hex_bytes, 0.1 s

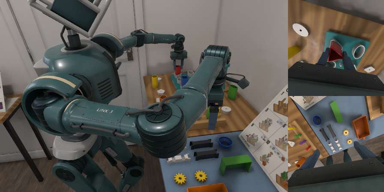R 193 410 507, 0 100 0, -13 0 -99, 110. L 209 562 1253, 0 100 0, 99 1 10, 41. Base. Camera 660, -4 53 85, 100 7 0

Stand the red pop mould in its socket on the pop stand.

8008008008008008000007FE7F78077ED8058007EB800800800
